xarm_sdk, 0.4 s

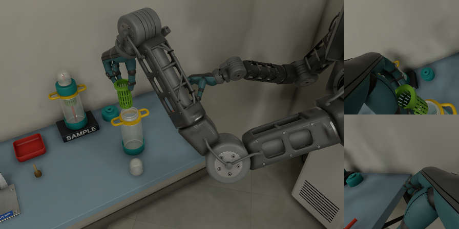R 555 -14 23, 29 76 -58, 94 -35 0, 96, tips 15 -12 123, 21 106 124, 4 106 125, -13 107 122. L 631 299 268, 0 1 -100, -94 33 0, 43, tips 15 -16 124, 24 -74 125, 7 -75 125, -10 -43 56. Base. Camera 231 874 727, 31 -70 -65, -92 -40 0
right.set_servo_cartesian([554.9, -14.0, 23.0, 179.9, -54.6, 69.6])
right.set_gripper_position(850)
right.move_thumb(14.9, -12.0, 123.1)
right.move_index(21.1, 105.7, 124.2)
right.move_middle(3.9, 106.3, 125.3)
right.move_ring(-12.5, 106.7, 121.6)
left.set_servo_cartesian([631.5, 299.0, 267.9, -180.0, 0.6, -109.3])
left.set_gripper_position(383)
left.move_thumb(14.7, -16.2, 124.3)
left.move_index(23.5, -73.6, 125.2)
left.move_middle(6.5, -75.3, 125.4)
left.move_ring(-10.1, -42.7, 56.1)
base.move(0.0, 0.0, 0.0)

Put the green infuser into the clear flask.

right.set_servo_cartesian([555.4, -13.8, 23.1, 179.8, -54.6, 69.7])
left.set_servo_cartesian([624.2, 295.5, 266.2, -180.3, 0.3, -110.5])
left.set_gripper_position(251)
left.move_thumb(15.7, -30.8, 122.1)
left.move_index(22.6, -66.3, 124.0)
left.move_middle(6.4, -67.9, 123.7)
left.move_ring(-10.1, -42.8, 56.1)
base.move(-0.1, 0.1, 0.0)
